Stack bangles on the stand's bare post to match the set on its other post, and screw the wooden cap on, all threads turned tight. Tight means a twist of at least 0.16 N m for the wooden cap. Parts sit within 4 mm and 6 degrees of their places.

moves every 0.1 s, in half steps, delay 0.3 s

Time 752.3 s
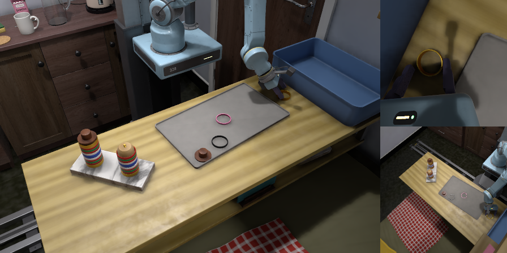C543 R588692495559578480468500405062e545578536

hold
R500500500500500500490
hold
hold
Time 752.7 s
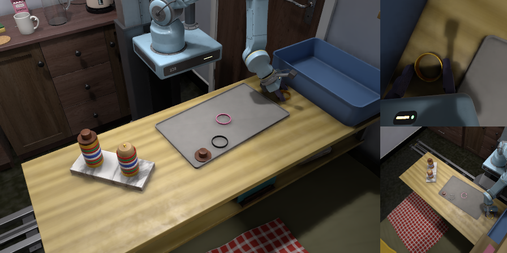C543 R589694495559578480468500405062e546579536

hold
R500500500500500500495
hold
hold
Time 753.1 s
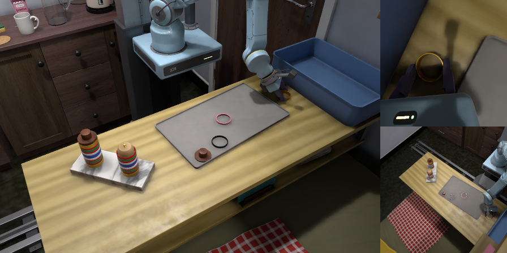C543 R589694495559578480468500405055e546579536

hold
R497488498498502499500
R491474493498504499500
R474462484500506500500
R456458472502510501500
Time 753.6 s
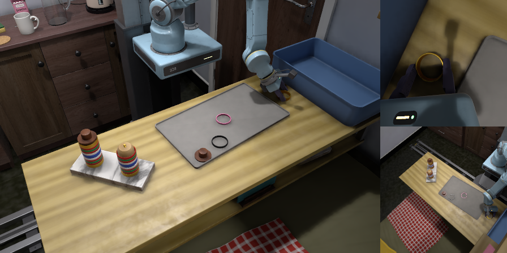C543 R588694495559578480468500405054e546579536

R435462456500514500500
R422474448500516500500e452474470
R415480443500516500500
R409480440500518500500
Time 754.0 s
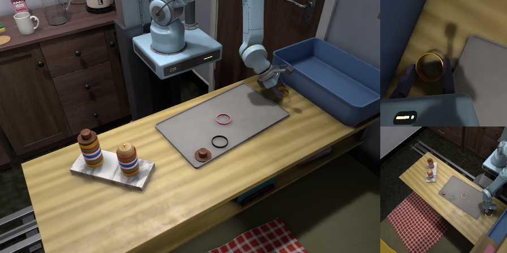C543 R583687491558578477463500407054e541573536

R411480442500518500500
R411482442500518500500
R411480442500520500500
R411480442500520500500
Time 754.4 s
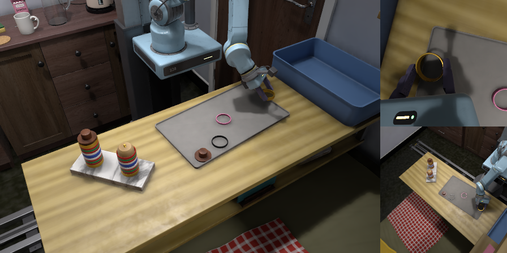C543 R565681479555578470452500412054e530568529

R408480442500522500500
R411480442500522500500
R412480443500520500500
R411480445500520500500
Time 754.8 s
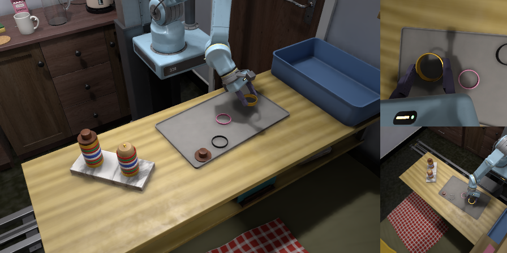C543 R543677465550578461438500421054e518564522

R411480442500522500500
R411480442500522500500
R410480443499522502500
R410480443499522502500
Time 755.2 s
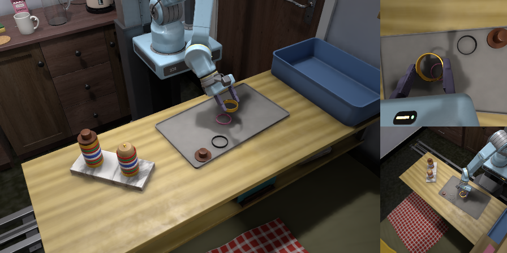C543 R526673454544578455428500431054e510563518

R410478443500522500500
R410480443500522500500
R411480444500520500500
R412480443500520500500
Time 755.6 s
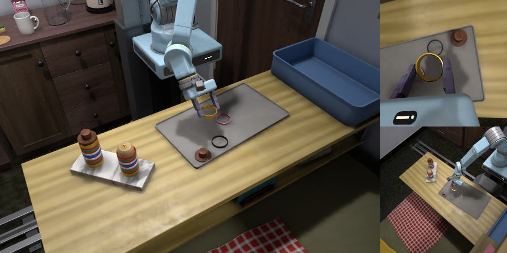C543 R504668439534578447416500445054e499563513

R411480442500520500500
R411478445500520500500
R411480445500520500500
R414480444500518500500
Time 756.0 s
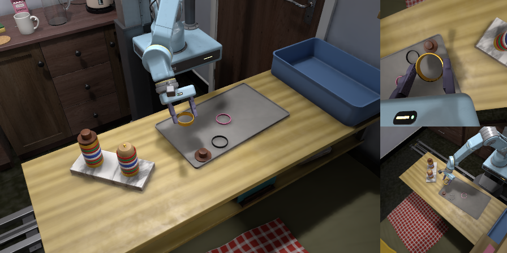C543 R487664429527578443410500457054e493564509

R414480444500516500500
R414480444500516500500
R420480449498514499500
R432486456497512500500
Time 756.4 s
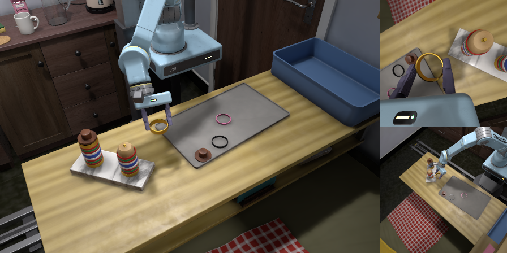C543 R468660416518578440404500471054e486568503

R451500469499508502500
R472514480500504500500
R487516490
R497514498500502500500
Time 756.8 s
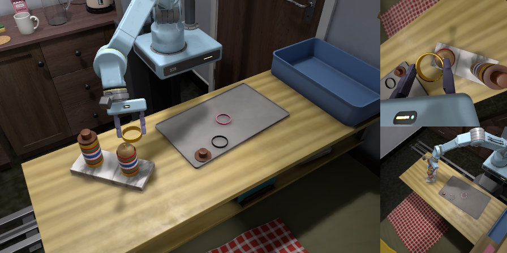C543 R451656405512578438402500481054e480575497

R502510501
R502506501
hold
hold
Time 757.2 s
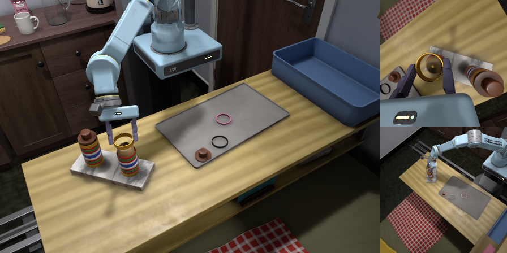C543 R447659402510578438401500484054e478579494

R500508500
R499514502
R499520502
R499520502
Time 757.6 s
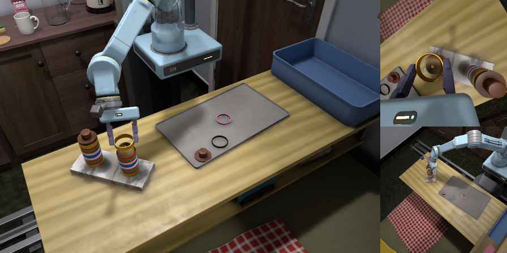C543 R447660402510578438401500484054e478579494

R500520500
R500516500
R500512500
hold
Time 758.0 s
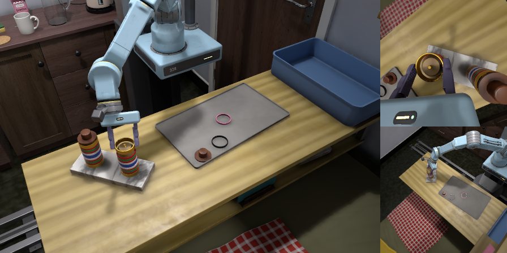C543 R447664402510578438401500484054e478581493

R500502500
hold
hold
hold
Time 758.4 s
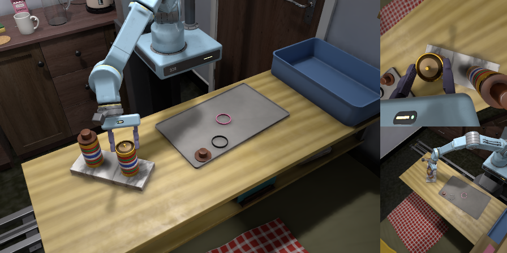C543 R447667402510578438401500484054e477582492

R500500500500500500510
R500500500500500500508
hold
hold
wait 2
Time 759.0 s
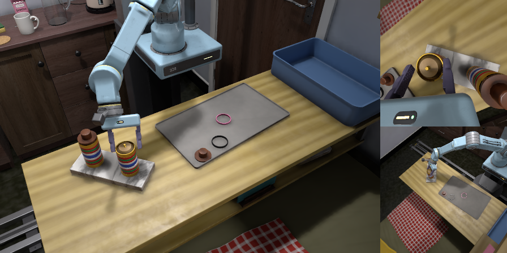C543 R447667402510578438401500484063e477582492

R496490505500494500500
R494480511503488500500
R493462518508470503500
R498452522512454504500
R508460522512448504500
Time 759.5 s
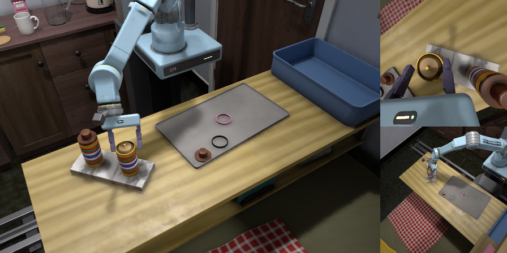C543 R447666403511578439402500482062e477581492

R523478516513444506500
R548500510514436511500
R565518508514430514475
R576524507513424516500
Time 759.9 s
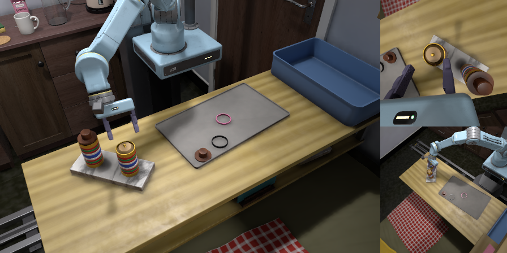C543 R448657407528583452414500449062e470578494

R578526508512420517500
R579524510508420519500
R580524512505420519500
R581524514504420521500
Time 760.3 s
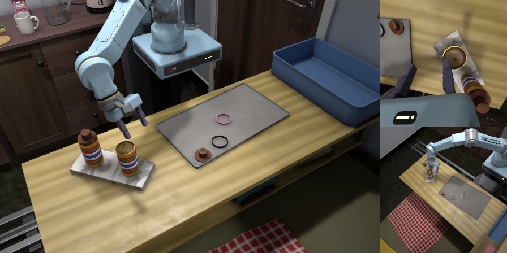C543 R462661409537590479452499412045e471585490

R578526514501422521500
R582524516497420520500
R582526519492420519500
R584526523488420518500
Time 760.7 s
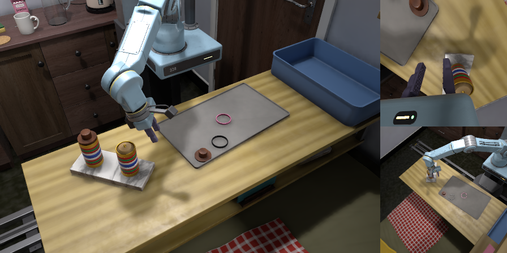C543 R477665412530595501504500400037e477590487

R585526525486422517500
R588528527486424514500
R584530526486432512500
R562534521488450508500
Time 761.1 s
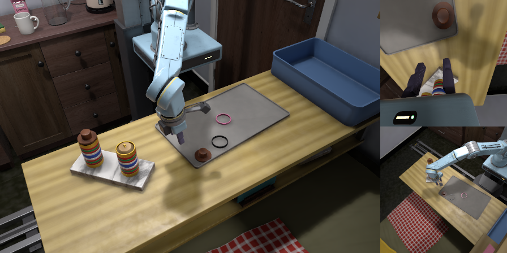C543 R497671417510599508566499425037e493591489

R538540513492472504500
R516536505497488500500
R504522501
R500510500
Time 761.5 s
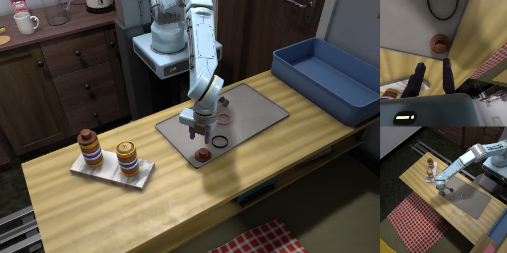C543 R512677422501600501591500459037e502589493

hold
R500502500
hold
hold
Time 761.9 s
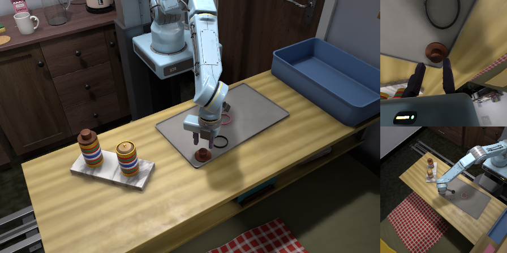C543 R514683422500600500594500465037e503591492

hold
R498508496
R496518492
R496526492
R497528495
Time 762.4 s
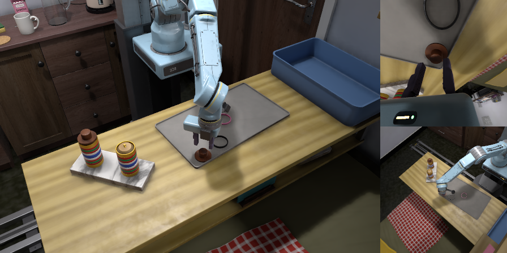C543 R514683422500600500593500464037e503591492

R497528498
R498524499
R500516500
R500506500499500502483
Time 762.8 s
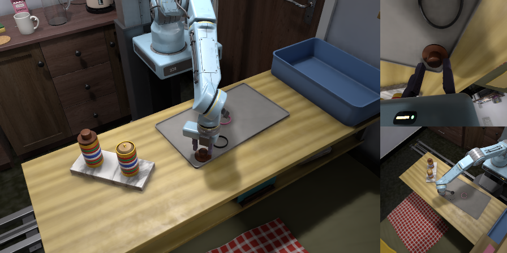C543 R513689421500600500593500464037e503595490

R497502500
R496500502500500500500
hold
hold
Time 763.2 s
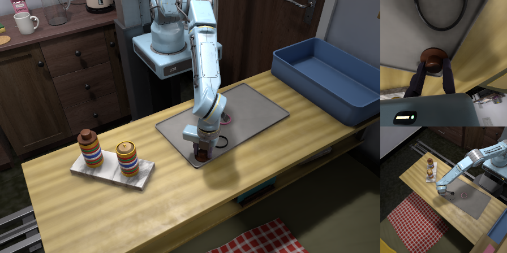C543 R513692421500600500593500464030e503597489

hold
R499488502500490500490
R496474502500476500500
R486456502500456500500
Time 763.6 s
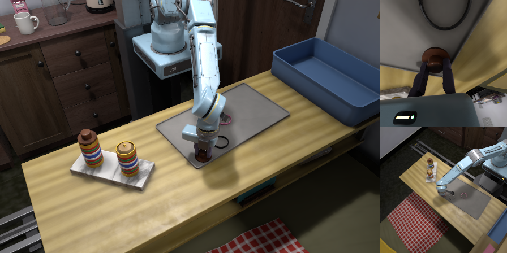C543 R512692421500600500593500464028e503597489

R473446499500438500500
R457446496500426500500
R445456492500422500500
R441460491500420500500
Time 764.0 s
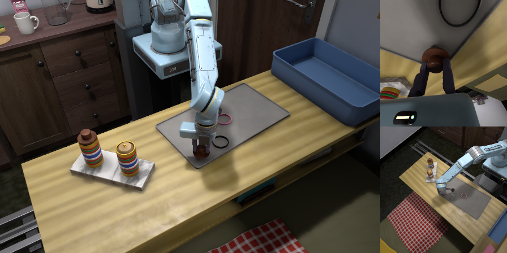C543 R510685421500600500599500488028e500593490

R438460491500418500500
R439464493499420502500
R438464489499418502500
R438462489500418500500
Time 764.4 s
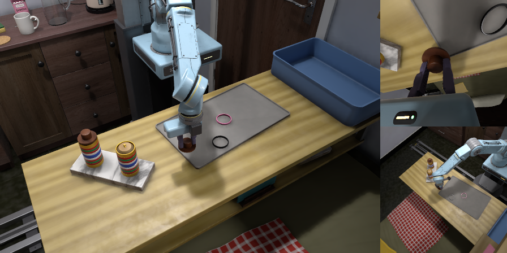C543 R497674419500600500585500552028e485585491

R438464489500418500500
R436466487500420500500
R433462485500418500500
R431462484500418500500
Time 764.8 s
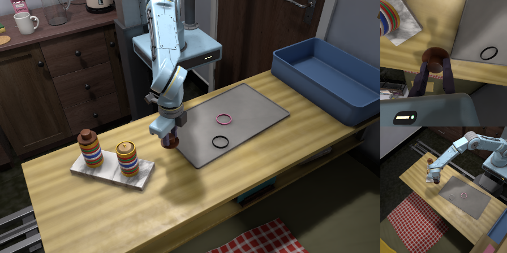C543 R485667417500600500546500589028e476583491

R431462484500420500500
R431460481500424500500
R432462479500430500500
R445472482500444500500
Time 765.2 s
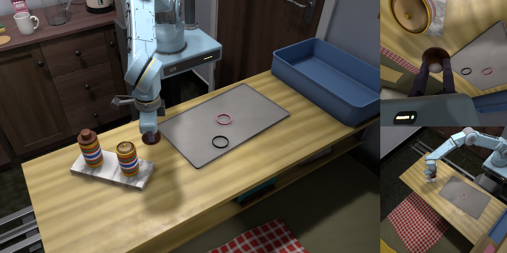C543 R470659414500600500486500599028e464583492

R460484486500460500500
R479498491500478500500
R491508498
R498510499
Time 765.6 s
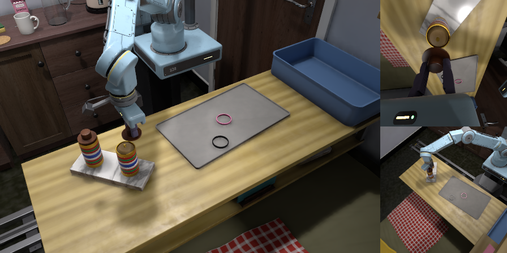C543 R457652410500600500443500582028e456587491

R500506500
hold
hold
hold
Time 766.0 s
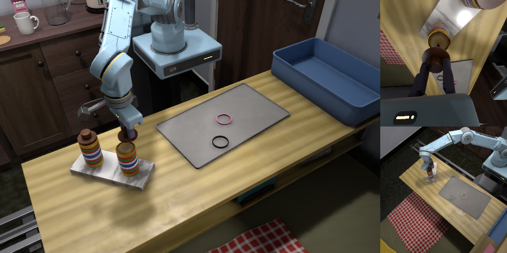C543 R455653409500600500438500578028e455589490

hold
R494508498
R487516497
R483522496
R485522496
R490522497
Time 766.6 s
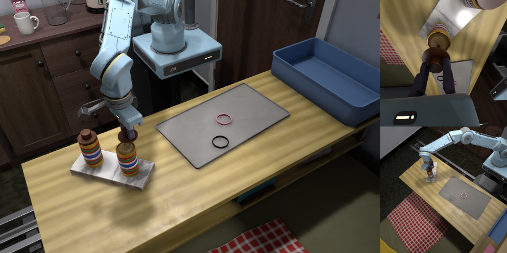C543 R454654409500600500438500578028e454590489

R496518499
R500514500
R500510500
R500510500
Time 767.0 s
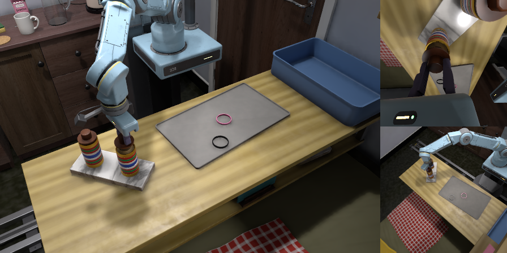C543 R452659408500600500438500578028e453593488

R500508500
hold
hold
R502504501500522500500
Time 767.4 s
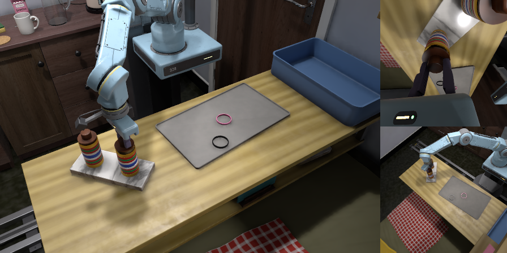C543 R452661408500600500438500578028e453593488

R505504504500550500500
R507504503500574500500
R510504503500592500500
R512504502500600500500
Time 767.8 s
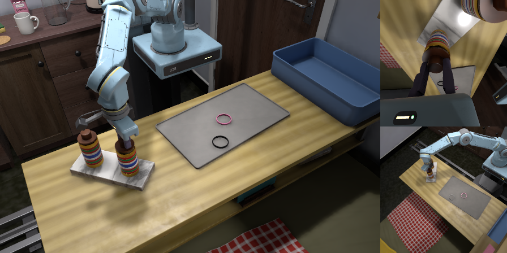C543 R452661408500600500443500582028e453593488

R513504500500604500500
R512504497500606500500
R512504494501610498500
R509504492501610498500
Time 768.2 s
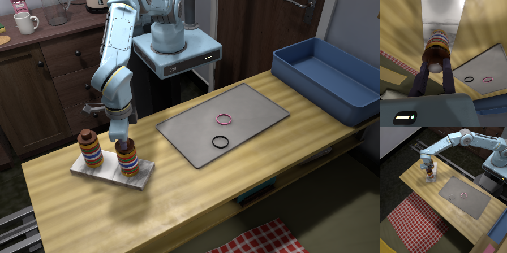C543 R454661408500600500502500600028e457591488

R507504491500610500500
R505504491501604498500
R503504492501584498500
R502504494501558498500
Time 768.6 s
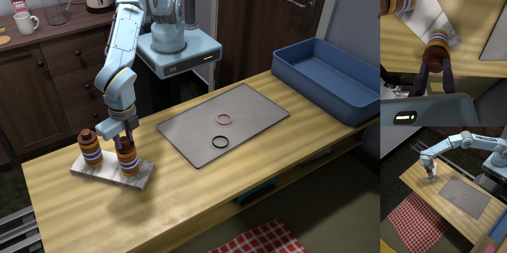C543 R457661407500600500573500568028e462592487

R501504498501528498500
hold
hold
R501504498501524498500
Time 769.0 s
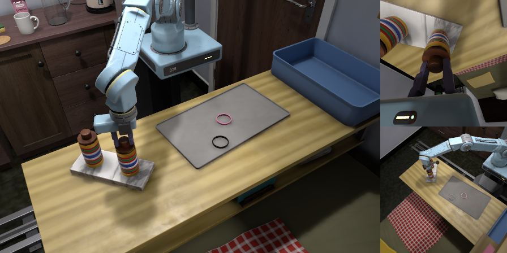C543 R457661405500600499599500514028e466595485

R501504496501552498500
R499506492501580498500
R496506489501602498500
R493506489501614498500
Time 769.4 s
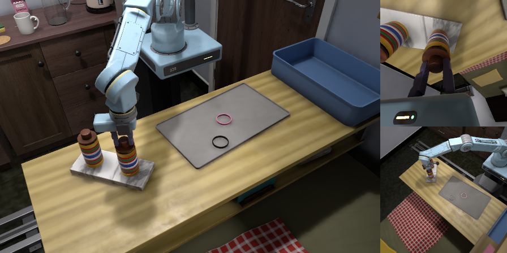C543 R457661405499600499600501504028e466595485

R492506491500612497500
R489506494500610497500
R488506496500608497500
R488506498500606497500
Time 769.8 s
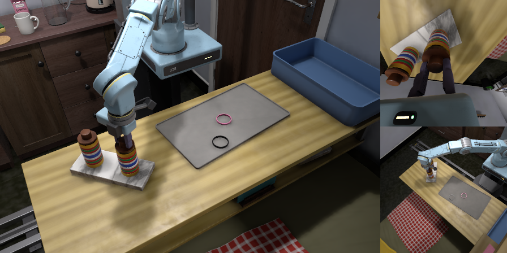C543 R456661402499600500578501438028e468600483

R487506500501610498500
R488506503501610498500
R489506504500608500500
R492506507500608500500
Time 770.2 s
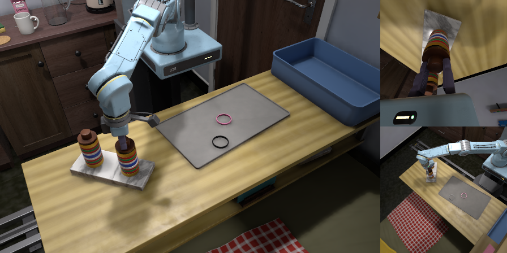C543 R454661401500600500510500401028e469604481

R493506509500608500500
R494506511500610500500
R497506510500606500500
R500506513501608498500
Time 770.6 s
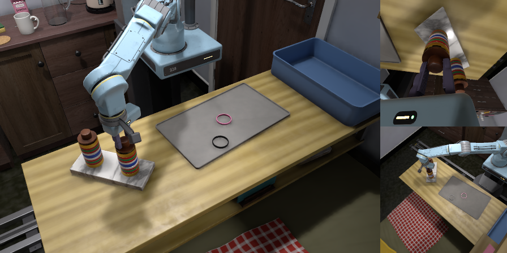C543 R451661403500600500435500424028e470604481

R503506512501612498500
R504506511500600500500
R504506508500580500500
R503506505500552500500
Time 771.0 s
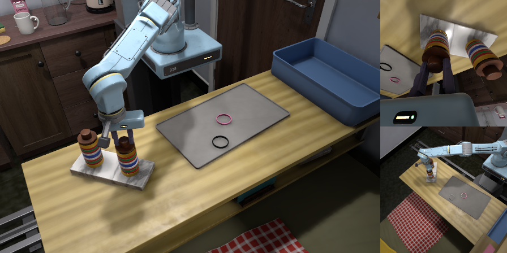C543 R450661406500600500400500505028e477601482

R502506501500524500500
hold
hold
R500502500500500500510
